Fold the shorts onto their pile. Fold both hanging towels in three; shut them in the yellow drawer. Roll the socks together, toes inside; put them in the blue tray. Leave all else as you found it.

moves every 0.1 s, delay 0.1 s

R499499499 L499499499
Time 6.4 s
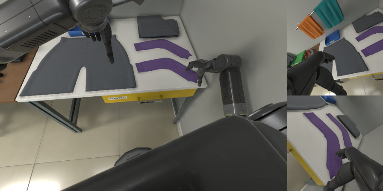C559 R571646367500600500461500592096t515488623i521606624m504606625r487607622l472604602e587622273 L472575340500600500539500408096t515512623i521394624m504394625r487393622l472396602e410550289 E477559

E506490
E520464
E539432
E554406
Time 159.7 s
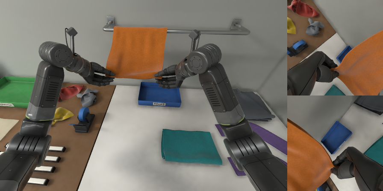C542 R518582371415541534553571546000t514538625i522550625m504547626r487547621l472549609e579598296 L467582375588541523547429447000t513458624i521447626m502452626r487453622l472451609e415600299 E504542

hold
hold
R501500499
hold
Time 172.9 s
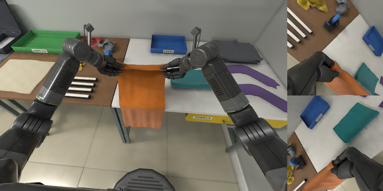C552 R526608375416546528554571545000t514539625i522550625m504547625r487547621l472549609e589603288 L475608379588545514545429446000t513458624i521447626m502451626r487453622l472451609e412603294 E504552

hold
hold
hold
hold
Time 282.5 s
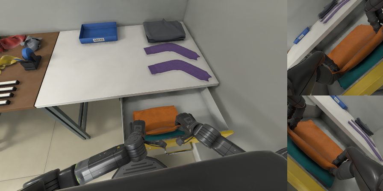C556 R549674316497600508467491594002t517537625i521554627m504553625r487547621l473549609e611610234 L499674308500600508499508400004t517467625i522448626m506448626r487453621l472451609e425628248 E490556

Rt498481500i500520500m500522501r499525501l499527500 Lt499516499i500478500m501479500r500474500l500472500
Rt498477500i500522498m500518500r500522499 Lt499520500i500476499m501482500r500482500l501480499
Rt499479500i500519498m500513500r502513499 L500499501501500499500t499519500i499481498m500485500r501491499
Rt500492500i500507499r501507499l501506499 Lt499507500i500493499m500492500r501493499l502494499
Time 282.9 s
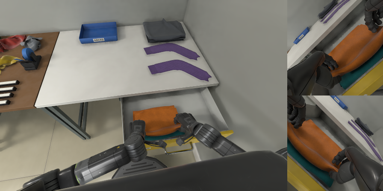C556 R549674316497600508467491594034t515523625i521571626m504572626r486571623l471574610e611609234 L499674308500600508499508400034t516478624i521429626m504430625r487429622l471425610e425628248 E490556

Rt500499500i500501500m500503500 Lt500501500i500499500m500496500
L499500500
Lt500499500i500501500
hold
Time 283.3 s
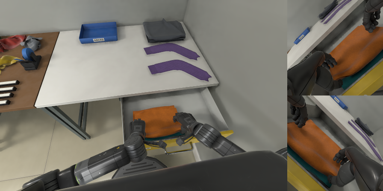C556 R549674316497600508467491594048t515515624i521578625m504578625r487578622l472580609e611609234 L499673308500600509499509400048t515485624i521422625m504422625r488422621l473420609e425628247 E490556

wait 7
R499500502 L499501502
R499500503 L499501503
hold
R499500501
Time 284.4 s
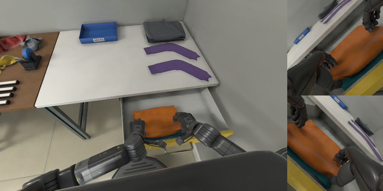C556 R549674317497600508467491594048t515515624i521578625m504578625r487578622l472580609e611610234 L499674309500600509499509400047t515485624i521422625m504422625r488422621l473420609e425628247 E490556

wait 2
R499496500 L499497500499500500500
R499492499 L499493499
R500487498499500499500 L499486498499500500500
R500482498 L497479497
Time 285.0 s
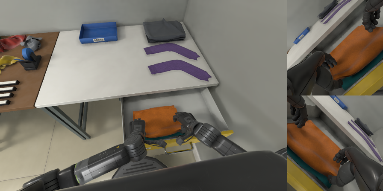C556 R549672317497600508467491594048t515515624i521578625m504578625r487578622l472580609e611609234 L499672308500600509499509400047t515485624i521422625m504422625r488422621l473420609e425628248 E490556

R500481497499501500500 L496473499500500500500
R501482497500501500500 L494471501502500500500e494497506
R501484497501501500500 L491469502504500500500e491496506
R501486497501501500500e506493496 L489470503505500500500e491496504
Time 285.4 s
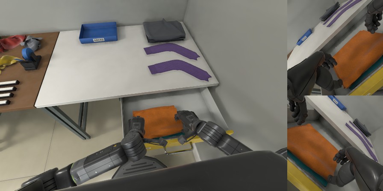C556 R549665315497600508468492594048t515515624i521578625m504578625r487578622l472580609e614606234 L498662308500600509499509400047t515484624i521422625m504422625r488422621l473420609e424627249 E490556

R500488497502501501500e505493496 L486469505505500500500e490495504
R501490497502501501500 L484470507504500500500e488494506
R501493498501501500500 L484474509504500500500
R500495499501501500500 L483478510504500500500
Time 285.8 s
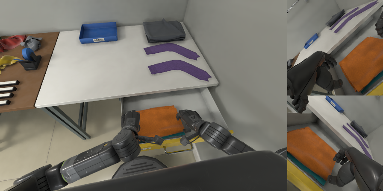C556 R550660314497599510469489594048t515515624i521578625m504578625r487578622l472580609e616604232 L492649310500599517499517401047t515484624i521422625m504422625r488422621l473420609e419625251 E490556

R499497500501501500500 L487483509
L491489506501500500500
L495495503
R500500501500500500500
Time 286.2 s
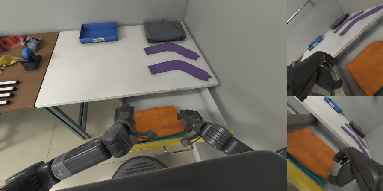C556 R550659313497599512470488595048t515515624i521578625m504578625r487578622l472580609e616604230 L487642313500598520499520402047t515484624i521422625m504422625r488422621l473420609e415623252 E490556

hold
L499500501
R499499500t500503500i500499500m500499500r500498500l500498500
R498499497500501500500t500506500i500495500m500495500r500495500l500494500
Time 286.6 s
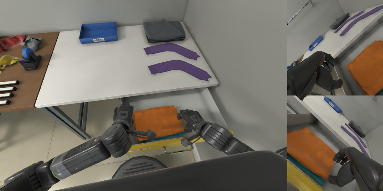C556 R551659313496599512470488595048t515515624i521578625m504578625r487578622l472580609e616603230 L487641313500598521499521402047t515484624i521422625m504422625r488422621l473420609e415623253 E490556

R497500493501502500500
R495501484502503501500t500505500i500495500m500495500r500495500l500494500
R493501475503504501500t500504500i500495500m500495500r500495500l500494500
R492501467504505501500t500504500m500495500r500495500l500494500
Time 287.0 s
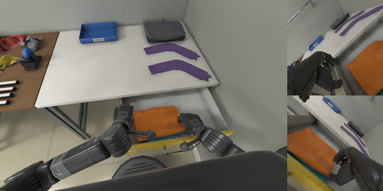C556 R549659308496599514474485595036t515522624i521572625m504572625r487572622l472573609e614604225 L487641313500598521499521402047t515484624i521422625m504422625r488422621l473420609e415623252 E490556

R492501462504505500500t500504500i500496500m500495500r500495500l500495500
R493501460503505500500t500504500i500496500m500495500r500495500l500495500
R494502460502505500500t500504500i500496500m500495500r500495500l500495500
R494506462500504500500t500505500i500495500m500495500r500495500l500495500
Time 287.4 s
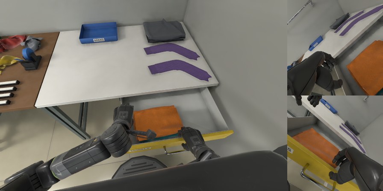C556 R547659292496598519481480596025t515526624i521567625m504566625r487566622l472566609e603600203 L487641313500598521499521402047t515484624i521422625m504422625r488422621l473420609e415623253 E490556

R494512464498502500500t500505500i500495500m500495500r500495500l500495500e477478466
R496521471496501500500t500505500i500495500m500495500r500495500l500495500e484487480
R498529481495500499500t500505500i500495500m500495500r500495500l500495500e489499492
R499533490495500499500t500505500i500495500m500495500r500495500l500495500e492509501
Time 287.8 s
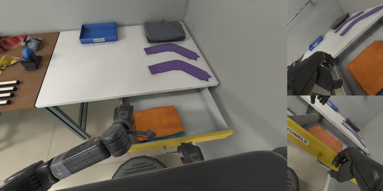C556 R545666278497599516484483597013t515532624i521561625m504560625r487560622l472560609e592592188 L487641314500598521499521402047t515484624i521422625m504422625r488422621l473420609e415623253 E490556

R500531497496500499500t500505500i500495500m500495500r500494500l500495500
R500524500497500500500t500505500i500495500m500495500r500494500l500496500
R499516500498500500500t500505500i500495500m500495500
R499508500t500505500i500495500
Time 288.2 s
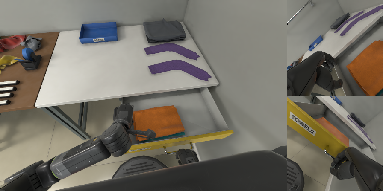C556 R545678276498599512484488598001t515538625i521555626m504553625r487552622l472554609e589596189 L487641313500598521499521402047t515484624i521422625m504422625r488422621l473420609e415623253 E490556

R500502501499500500500t500503499i500498499m500499499
Rt500508497i500495498m500497499
Rt501513495i500493497m500496498
Rt501514495i499491497
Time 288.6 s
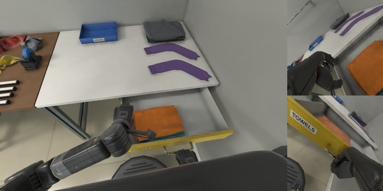C556 R545680276498599510484489598000t515542624i521552625m504550625r487551622l472553609e590597190 L487641313500598521499521402047t515484624i521422625m504422625r488422621l473420609e415623253 E490556

R499499503501500500500i499492497
R498500506502500500500
R498501511504500500500
R498502517506500501500
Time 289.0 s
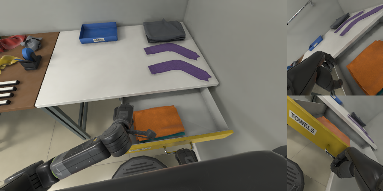C556 R545680277498599513484487598000t515544623i521552625m504549624r487551622l472553609e589598190 L487641313500598521499521402047t515484624i521422625m504422625r488422621l473420609e415623253 E490556

R497501524506500501500
R497501528504500501500m500499500
R496501530503500500500
R497501530503500500500
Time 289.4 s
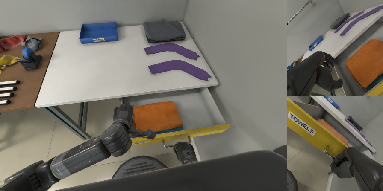C556 R543680287497598520484480597000t515544624i521552625m504548624r487551622l472553609e586603193 L487641314500598521499521402047t515484624i521422625m504422625r488422621l473420609e415623253 E490556

R496500530
R496500530502500500500i499492497e506516523
R496500530503500501500
R496499529
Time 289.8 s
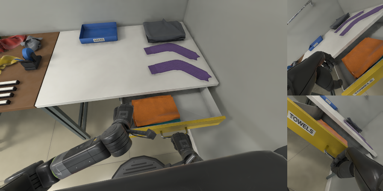C556 R542681299496597524484476596000t515544624i521552625m504547624r487551622l472553609e587611202 L487641313500598521499521402047t515484624i521422625m504422625r488422621l473420609e415623253 E490556

R495499529501500500500
R495499530501500500500
R495499530501500500500t502513495
R495499530
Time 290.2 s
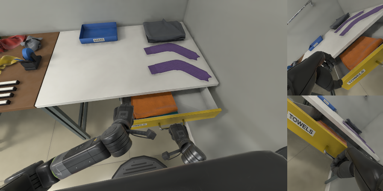C556 R540681311496597526485474595000t515544624i521552625m504547624r487551622l472553609e587617211 L487641313500598521499521402047t515484624i521422625m504422625r488422621l473420609e415623253 E490556

R495499530501499500500
R495499530
R494499530501500500500
R494499530
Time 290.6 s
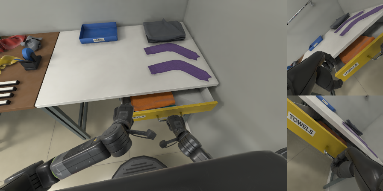C556 R538681323496596527484473595000t515544624i521552626m504547624r487551622l472553609e587622222 L487641313500598521499521402047t515484624i521422625m504422625r488422621l473420609e415623253 E490556

R494499530e499508528
R495499530e500507529
R495500530501500500500e497506527
R495500530e496506526
